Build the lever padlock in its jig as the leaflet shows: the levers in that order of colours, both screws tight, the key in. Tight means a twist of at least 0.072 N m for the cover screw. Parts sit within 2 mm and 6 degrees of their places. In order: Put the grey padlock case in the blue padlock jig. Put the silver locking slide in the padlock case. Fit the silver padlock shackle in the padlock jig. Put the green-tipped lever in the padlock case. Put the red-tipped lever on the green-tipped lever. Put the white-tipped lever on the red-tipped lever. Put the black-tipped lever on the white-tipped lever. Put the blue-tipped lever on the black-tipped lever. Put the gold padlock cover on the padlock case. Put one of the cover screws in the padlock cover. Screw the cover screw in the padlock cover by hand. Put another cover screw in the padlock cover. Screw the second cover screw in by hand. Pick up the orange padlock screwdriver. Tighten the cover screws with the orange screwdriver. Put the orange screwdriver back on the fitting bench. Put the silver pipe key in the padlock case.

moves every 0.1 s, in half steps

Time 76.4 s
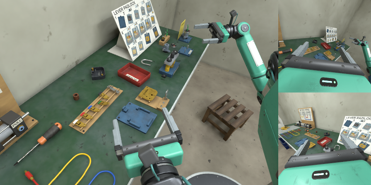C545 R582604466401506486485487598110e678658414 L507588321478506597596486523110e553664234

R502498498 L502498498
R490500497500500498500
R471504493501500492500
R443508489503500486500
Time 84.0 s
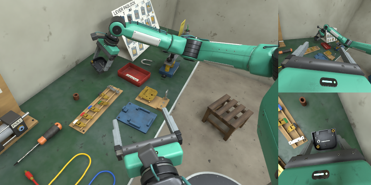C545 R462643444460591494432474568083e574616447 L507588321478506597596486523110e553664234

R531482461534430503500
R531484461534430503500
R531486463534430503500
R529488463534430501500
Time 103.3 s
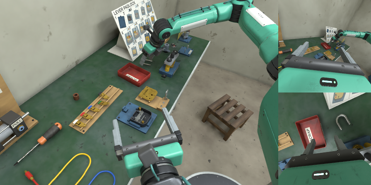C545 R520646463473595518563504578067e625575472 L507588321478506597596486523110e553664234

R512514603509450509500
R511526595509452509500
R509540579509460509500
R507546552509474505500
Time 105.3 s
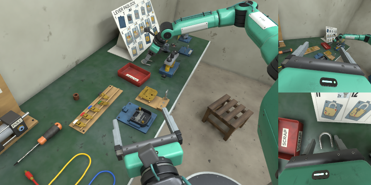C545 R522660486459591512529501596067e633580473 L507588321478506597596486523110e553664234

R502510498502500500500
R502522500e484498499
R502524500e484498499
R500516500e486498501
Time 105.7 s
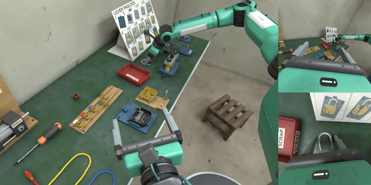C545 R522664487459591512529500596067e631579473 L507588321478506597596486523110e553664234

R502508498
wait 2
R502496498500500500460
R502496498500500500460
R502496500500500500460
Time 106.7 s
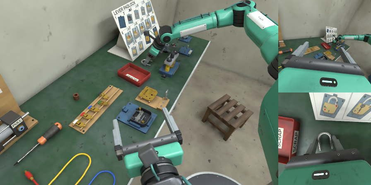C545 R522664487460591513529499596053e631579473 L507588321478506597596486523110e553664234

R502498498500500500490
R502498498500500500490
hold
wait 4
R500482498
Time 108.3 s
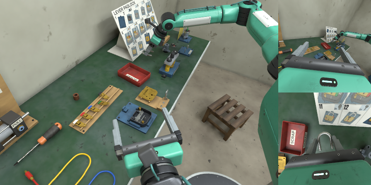C545 R522647487460591513529499596053e635578472 L507588321478506597596486523110e553664234

R502494498
hold
hold
B500501500
B502507500
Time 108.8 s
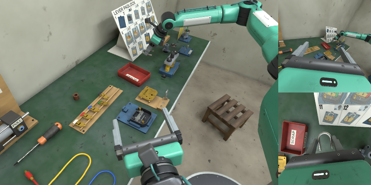C545 R522647487460591513529500596053e635578472 L507588321478506597596486523110e553664234

B505518500
B509531500
B513543499
B515552499
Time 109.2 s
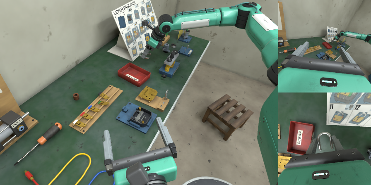C545 R516647476460591512529500596053e630578462 L501588310478507597596486523110e548664223

B517559499
B518563500
B518562500
B517558500
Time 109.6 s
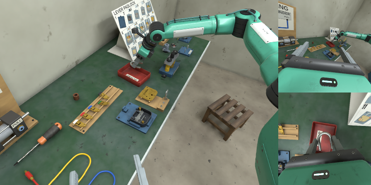C545 R504646453460591513529499596053e617578438 L488588287478506597596486522110e535664200

B515552499
B513544499
B509533500
B506520500
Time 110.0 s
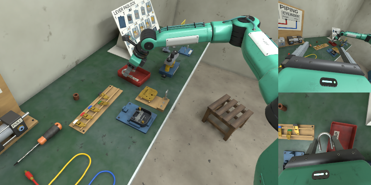C545 R494646435460591513529499596053e608578421 L479588269479506597596486522110e525664183

hold
hold
hold
hold
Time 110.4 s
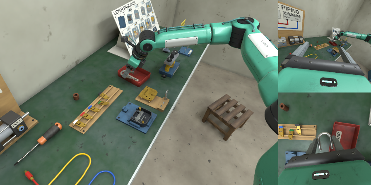C545 R494647435460591513529500596053e608578420 L478587269479507597596486522110e524664182

hold
hold
hold
hold
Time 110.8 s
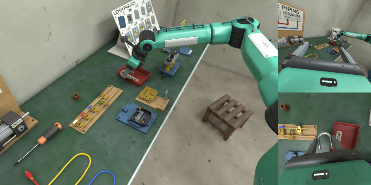C545 R494647434460591513529499596053e607578420 L478588268478506597596486522110e524664181

hold
hold
R504492478500502500500
R508490455500504500500
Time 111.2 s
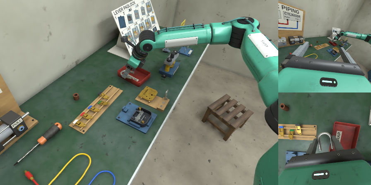C545 R494646433460591513530500596053e608578420 L478588269479506597596486522110e524664181

R511488427500508500500
R514488408500512500500
R514490394500512500500
R516494392500512500500
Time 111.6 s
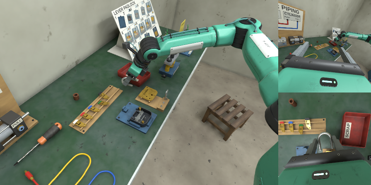C545 R496645416461591516536499593053e609578419 L478588268479506597596486522110e524664181

R516502390500512500500
R516508392498512500500
R514514396498512500500e464494499
R515520404500512500500e452494500
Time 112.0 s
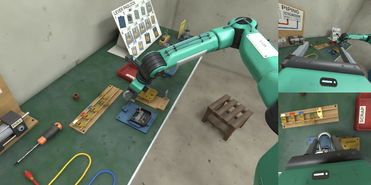C545 R500647394462591519545500590053e604578420 L478588268479506597596486522110e524664181

R510528435e458500500
R507534465500504500500e474502500
R503528488
R504516496
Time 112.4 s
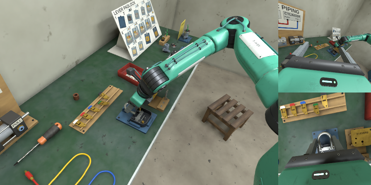C545 R501653385463591521548500588053e598578420 L478588268479506597596486522110e524664182

R502504498
hold
hold
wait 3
R502502498
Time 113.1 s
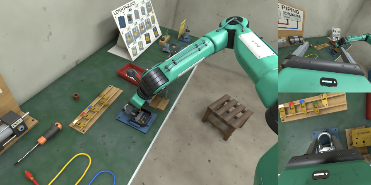C545 R501654385463591520548500588053e598578420 L478588268479506597596486522110e524664181

R500506500
R500508500
R500504500
hold
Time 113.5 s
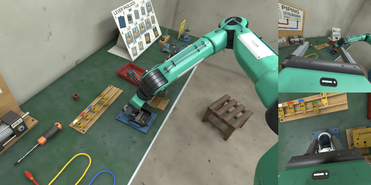C545 R501656385463591520548500588053e598579420 L478588268479506597596486522110e524664181

R502498498
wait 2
R502498498
R502500498
R502504498
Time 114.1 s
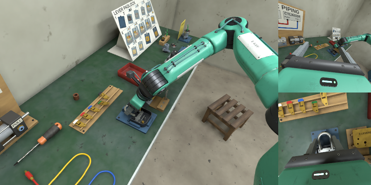C545 R501657385463591520548500588053e598579420 L478588268479506597596486522110e524664181

R502508498
R502508498
R502506498
R502506498
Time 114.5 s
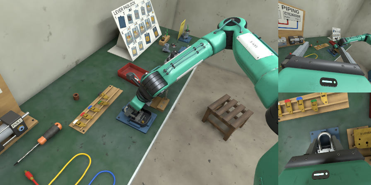C545 R501659385463591521548500588053e597579420 L478588268479506597596486522110e524664181

R502506498
R502506498
hold
R502496498
hold
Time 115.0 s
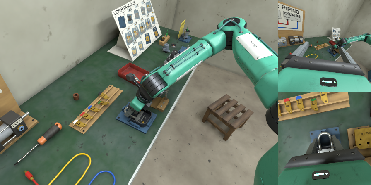C545 R501660385463591520548500588053e597579420 L478588268479506597596486522110e524664181

hold
hold
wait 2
R502498498500500500512
hold
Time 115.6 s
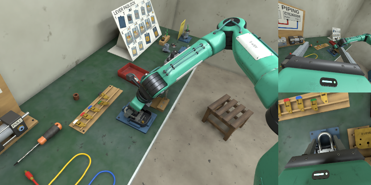C545 R501660385463591520548500588065e597579420 L478588268479506597596486522110e524664182

hold
hold
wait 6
R502482500
R496464500500498500497
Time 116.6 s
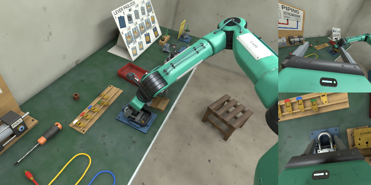C545 R501658385463591520548500588065e597579420 L478588268479506597596486522110e524664181

R473454509498500496500
R446456521493500491483
R424470529491500487500
R413484534491500485488
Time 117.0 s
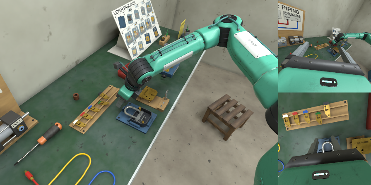C545 R489651390470594515548501588035e590577419 L478588268478506597596486522110e524664181

R411496534491500485500e404488483
R413502534491500485500e406490479
R419510534491500487500e407496474
R428518529493500489500
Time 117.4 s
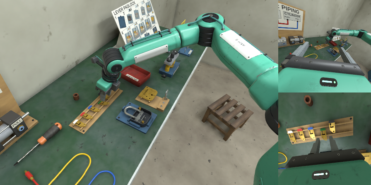C545 R471652397481598508548502588033e572575415 L478588268478506597596486522110e524664181

R452526519495500492500
R480530506
R498524502
R502514500
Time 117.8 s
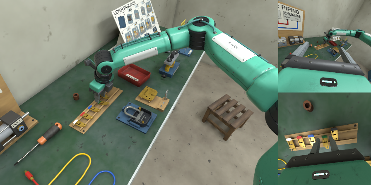C545 R466658399483598507548502588033e564577412 L478588268479506597596486522110e524664182

hold
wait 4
R502498498
hold
hold
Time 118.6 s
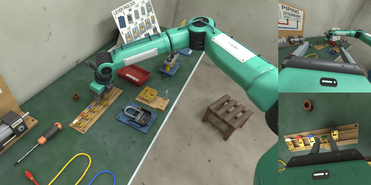C545 R466659399483598507548502588033e564578412 L478588268479506597596486522110e524664182

R502508496502502502500
R501518494502502504500
R504520496
R502514498
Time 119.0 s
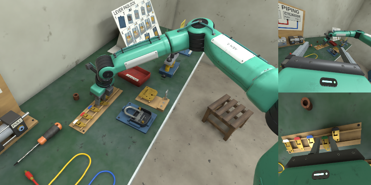C545 R466662398481598508549502587033e564579412 L478588268479506597596486522110e524664182

R502506498
hold
hold
R502496500500502500467
hold
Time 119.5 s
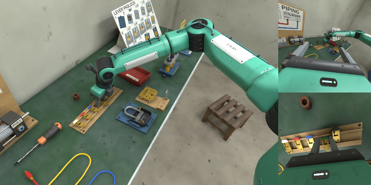C545 R466663398481598508549502587027e563580412 L478588268479506597596486522110e524664182

hold
hold
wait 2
R502478498
R504456496502502500500
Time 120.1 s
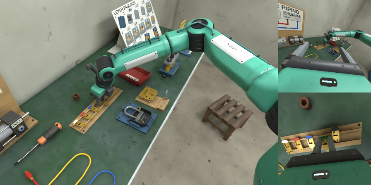C545 R466662399482598508549502587022e564579412 L478588268479506597596486522110e524664182

R519436490502518498500e510468503
R541434482501536494500
R562450476505556491500
R574474473507568491500
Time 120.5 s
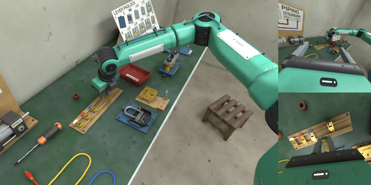C545 R473650396487598514568499573022e568573413 L478588268479506597596486522110e524664181

R580488471509574493500
R580494471511574493500
R581498468516574495500e502492500
R581500468518574498500
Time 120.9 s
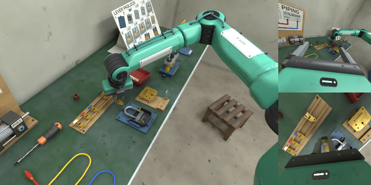C545 R490649390501597525596491528022e571572414 L478588268479506597596486522110e524664182

R581502468522574500500
R581506468524574502500
R577508469524570504500
R574510471525564506500e494504499
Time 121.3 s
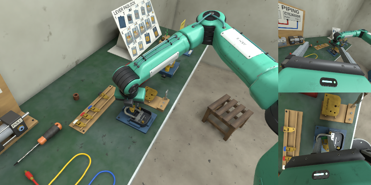C545 R506650384515592536597493475022e572573415 L478588268479506597596486522110e524664182

R558516479520548504500
R537522487514530503500
R517520492506516501500
R506514495
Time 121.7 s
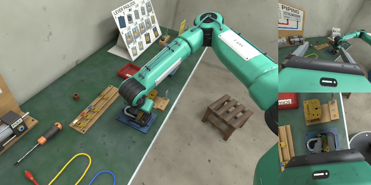C545 R515655381523588541587500451022e571575414 L478588268479506597596486522110e524664182

hold
R502500498
hold
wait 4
R502500498
